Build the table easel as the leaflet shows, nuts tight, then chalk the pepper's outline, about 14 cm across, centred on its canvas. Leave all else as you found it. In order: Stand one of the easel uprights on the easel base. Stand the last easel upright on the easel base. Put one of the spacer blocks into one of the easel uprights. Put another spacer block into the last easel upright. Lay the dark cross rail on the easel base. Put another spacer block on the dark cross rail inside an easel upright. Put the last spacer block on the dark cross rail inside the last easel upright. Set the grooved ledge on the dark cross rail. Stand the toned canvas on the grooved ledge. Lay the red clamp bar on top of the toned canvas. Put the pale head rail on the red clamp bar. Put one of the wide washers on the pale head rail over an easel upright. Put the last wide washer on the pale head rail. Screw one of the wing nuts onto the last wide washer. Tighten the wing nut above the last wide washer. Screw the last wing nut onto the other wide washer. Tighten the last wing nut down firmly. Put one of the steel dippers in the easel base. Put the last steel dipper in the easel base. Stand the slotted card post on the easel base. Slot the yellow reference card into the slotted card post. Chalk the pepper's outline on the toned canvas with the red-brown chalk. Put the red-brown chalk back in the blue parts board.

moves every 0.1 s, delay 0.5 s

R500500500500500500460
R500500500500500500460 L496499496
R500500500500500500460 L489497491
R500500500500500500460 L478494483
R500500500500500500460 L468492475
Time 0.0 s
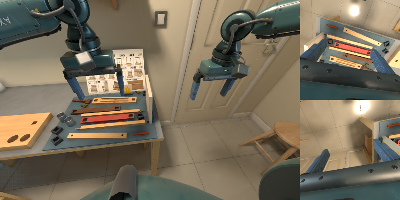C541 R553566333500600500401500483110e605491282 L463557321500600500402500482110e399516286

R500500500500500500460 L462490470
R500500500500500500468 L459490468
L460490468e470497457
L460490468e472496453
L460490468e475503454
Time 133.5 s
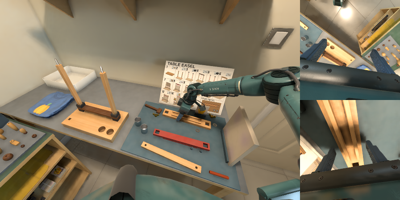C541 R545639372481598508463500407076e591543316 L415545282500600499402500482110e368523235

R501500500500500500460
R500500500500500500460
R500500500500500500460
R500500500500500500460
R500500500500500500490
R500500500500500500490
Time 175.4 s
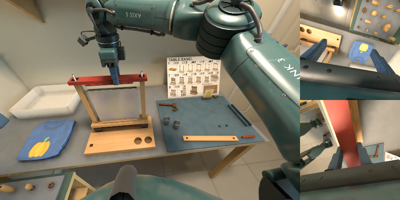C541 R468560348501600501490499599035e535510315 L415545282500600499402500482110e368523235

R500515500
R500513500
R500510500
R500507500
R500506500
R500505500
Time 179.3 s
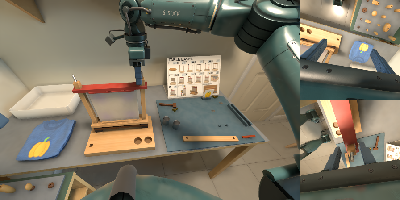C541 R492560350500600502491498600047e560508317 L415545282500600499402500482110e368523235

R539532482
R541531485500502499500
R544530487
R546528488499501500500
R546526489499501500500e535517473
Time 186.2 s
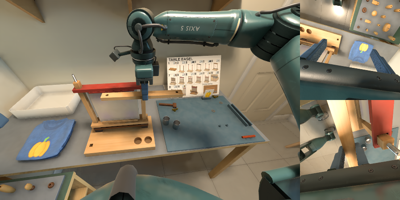C541 R490562334501600501491499600027e564511318 L415545282500600499402499482110e368523236

R469484519
R478495514
R490506509
R497511504
R500508501500500501500
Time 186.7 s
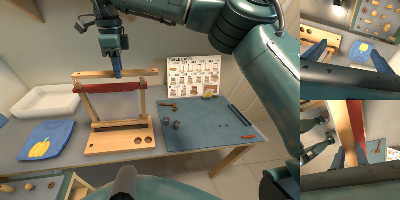C541 R471548343501600501490499599027e542508316 L415545282500600499402499482110e368523236

hold
hold
hold
R500502500
R500504500
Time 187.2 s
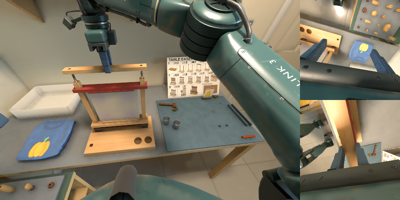C541 R463548348502600502489498599027e526509311 L415545282500600499402500482110e368524236

R500506500
R500506500
R501504500
hold
hold
hold
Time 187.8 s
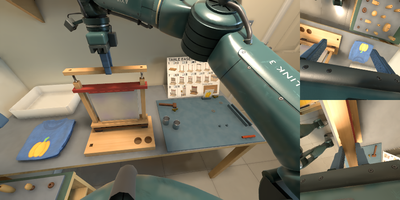C541 R463549348501600502489498599027e527510313 L415545282500600499402500482110e368524236

R500504500
R500509500
R500513500
R500513500
R500510500
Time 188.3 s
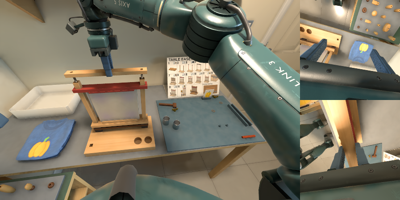C541 R463551348501600502489498599027e528511313 L415545282500600499402500482110e368524236

R500506500
R500503500
hold
hold
R499501500500500500512
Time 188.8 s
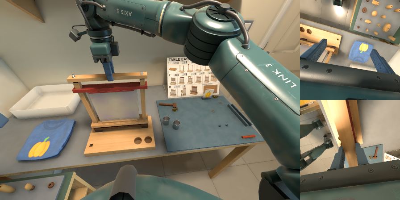C541 R463556348501600502489498599027e529513314 L415545282500600499402500482110e368524236

hold
hold
R500500500
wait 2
R500498500
R500494500
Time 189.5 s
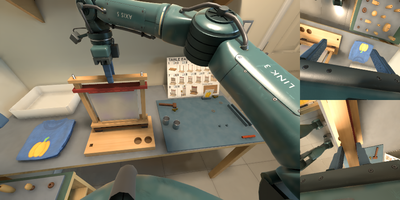C541 R463557348501600502489498599039e530513315 L415545282500600499402500482110e368524236

R500489500
R500485500
R500484500
R500487500
R500492500
hold
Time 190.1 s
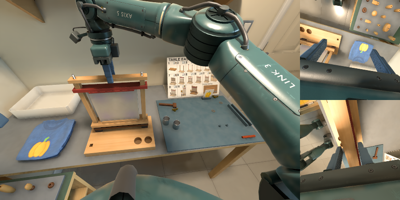C541 R463556348501600502489498599039e529513314 L415545282500600499402500482110e368524236

hold
hold
R502493501
R508487502
R522490506
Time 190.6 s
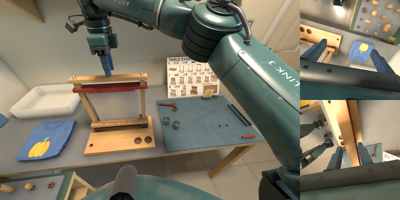C541 R463550348501600502489498599039e528510313 L415545282500600499402500482110e368524236

R538496511500500501500e539493511
R546499515500500502500e548494511
R547500515500500502500
R546503514501500502500
R546505514501500502500
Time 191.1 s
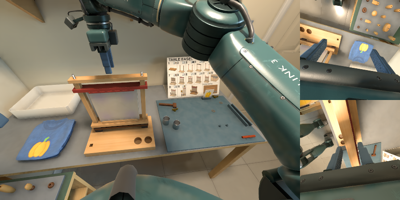C541 R464547348501600502489498599039e528509312 L415545282500600499402500482110e368524236

R546510513500501503500
R544516513500501502500
R540524512501500502500
R535529511501500502500
R529532509500500502500
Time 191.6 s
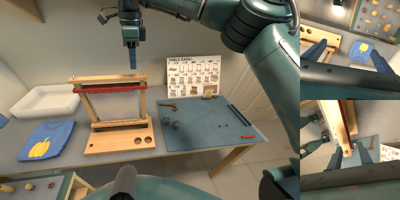C541 R487546355498600503489497599039e552508317 L415545282500600499402500482110e368524236

R523531507
R515524505
R509515503
R504507501501500500500
hold
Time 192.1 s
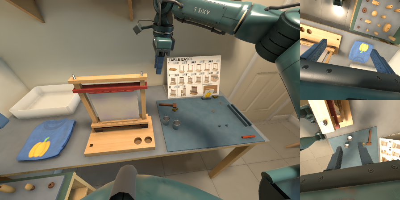C541 R509556362493600504490495599039e574514318 L415545282500600499402500482110e368524236

R500500500
hold
hold
R500495500e500492499 L500495500e500494499
R500487500e500484499 L500487500e500486499
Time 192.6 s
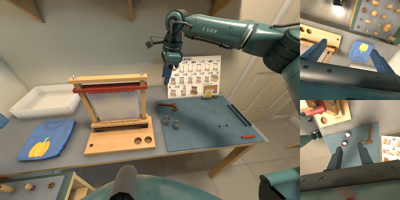C541 R517567364492600504490495599039e581520317 L415545282500600499402500482110e368524236

R500481500e500480500 L500482500e500481500
R500483500e500482500 L500483500e500482500
R500489500e500488500 L500489500e500488499
hold
hold
hold
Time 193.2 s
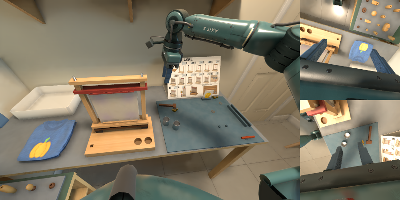C541 R517567364492600504490495599039e581519317 L415545282500600499402500482110e368523235

hold
B500500501
B503499510
B510498526
B517497544
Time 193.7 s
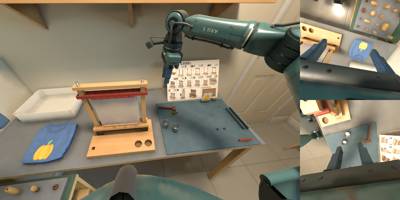C541 R517568364492600504490495599039e581519317 L415545282500600499402500482110e368523235

B521496555
B521496556
B518496548
B512498532
hold
hold
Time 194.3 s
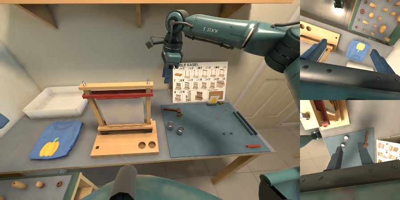C541 R517567364492600504490495599039e579519320 L415545282500600499402500482110e368523234

hold
hold
hold
hold
hold
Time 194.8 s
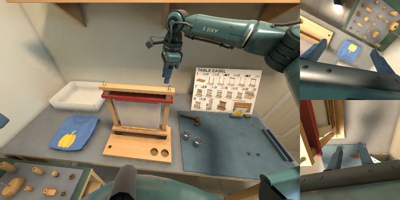C541 R517568364492600504490495599039e581519317 L415545282500600499402500482110e368523235

R501501500500500500505
R508505499
R518509497
R530516496
R540522495
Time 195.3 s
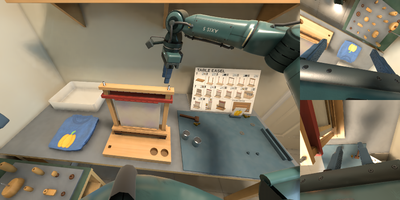C541 R517567364492600504490495599039e581519317 L415545282500600499402500482110e368523235

R545525494499499499500
R546524493
R546524493500499499500
R546525493500499498500
R546525494e526509479
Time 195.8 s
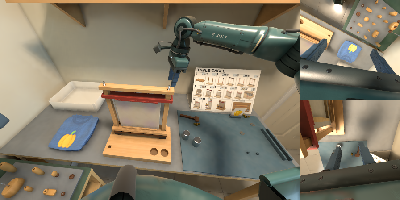C541 R526573363492600504490495599044e588522315 L415545282500600499402500482110e368523235

R546525494499500499500
R546524494499499499500
R547525493
R546525493500499498500
R546524494
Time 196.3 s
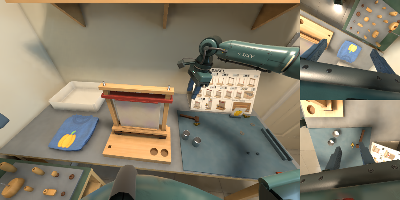C541 R551586360494600503488496599044e606529305 L415545282500600499402500482110e368523235

R546524494
R546525493499500499500
R546525493499499498500
R546525494
R546525494
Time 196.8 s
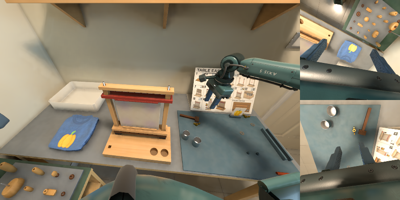C541 R576600356496600502486497599044e618535293 L415545282500600499402500482110e368523235

R545524494500499499500
R546524494500499498500
R546524494
R546525493500500499500e501503499
R545525493500499499500e499503504
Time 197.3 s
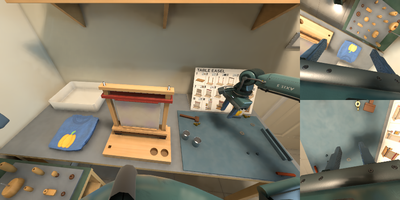C541 R601613353498600501485499599044e624540283 L415545282500600499402500482110e368523235

R540526495500499499500
R532528496
R518524497
R506517499
R501509500
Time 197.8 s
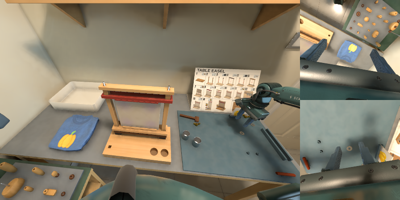C541 R629628349500600500483500599044e626543280 L415545282500600499402500482110e368523235

hold
hold
hold
R500509500
R500517500
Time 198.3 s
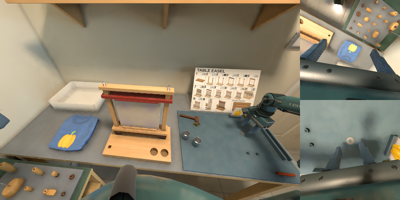C541 R638639348500600500483500599044e624547284 L415545282500600499402500482110e368523235

R499521500
R500519500
R500516500500500499500
R500512500
R500507500
hold
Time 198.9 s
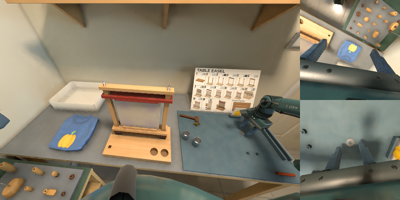C541 R638644348500600500483500599044e622549286 L415545282500600499402500482110e368523235

R500502500500500500497
hold
hold
R500502501500500500497
hold
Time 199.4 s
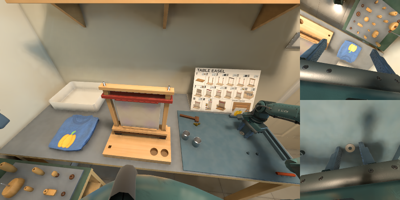C541 R638650348501600500483500599044e620552288 L415545282500600499402500482110e368523235

R500502500500500500497
hold
R500502500500500500497
hold
R500502501500500500497
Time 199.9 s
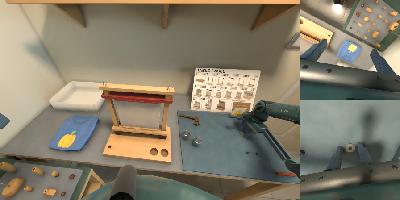C541 R638650348501600500483500599038e620552289 L415545282500600499402500482110e368523235

hold
R500502500500500500497
hold
R500502500500500500497
hold
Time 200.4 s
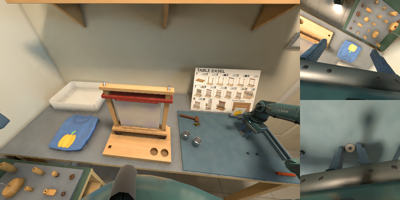C541 R638650348501600500483500599032e620552289 L415545282500600499402500482110e368523235

R500502500500500500497
hold
hold
hold
hold
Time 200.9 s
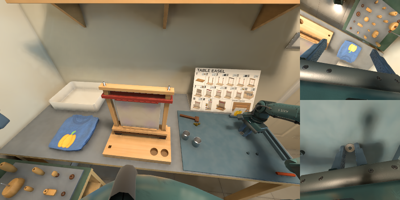C541 R638650348501600500483500599023e620552289 L415545282500600499402500482110e368523235

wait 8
R500494500
R498485501
R488475502
R476471503
R464471504
R457474505
R454475506
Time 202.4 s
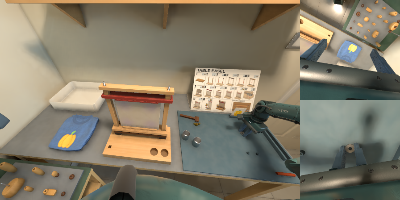C541 R637648348501600500483500599022e621551287 L415545282500600499402500482110e368523235

R454475506
R453476505e498491506
R452476506e495490511
R454476506
R454476505
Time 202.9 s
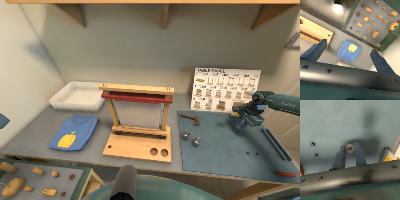C541 R621634350501600500483500599022e624544283 L415545282500600499402500482110e368523235

R453475505
R453475506
R453476506
R453476506
R454476506
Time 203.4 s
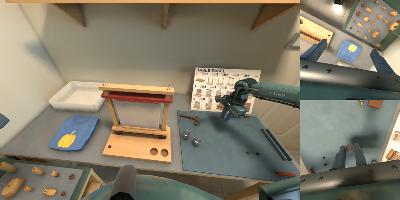C541 R598621353501600501483499599022e623540286 L415545282500600499402500482110e368523235

R454476505e479487522
R454475506
R453475506
R454476505
R454476505
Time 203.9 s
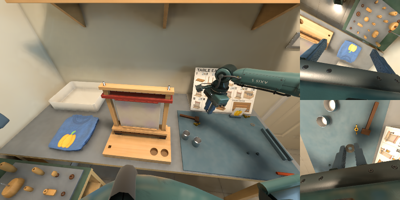C541 R573608356501600501483499599022e616536296 L415545282500600499402500482110e368523235

R454476506
R453475505
R453475504
R453476503
R453476501
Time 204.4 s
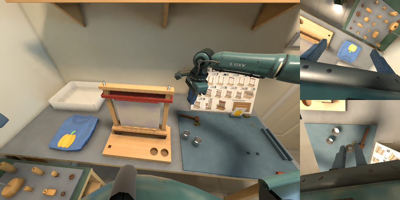C541 R545593359501600501483499599022e600529310 L415545282500600499402500482110e368523235

R454476499e461486510
R453475497e460484507
R453476496
R454477494
R455477492
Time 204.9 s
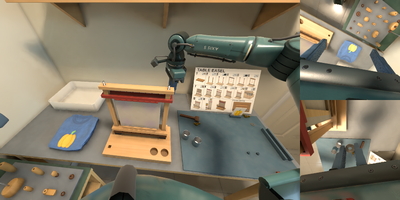C541 R520580361501600501484499599022e580523318 L415545282500600499402500482110e368523235

R454476489
R454477487
R454478485
R456478484
R458479484
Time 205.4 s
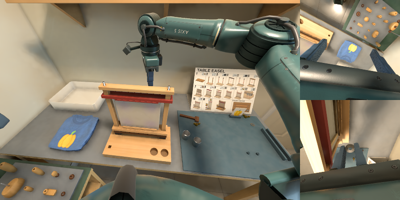C541 R497568359501600501484499599022e562517321 L415545282500600499402500482110e368523235

R459481484
R467490487
R477500491
R488508497
R496512499
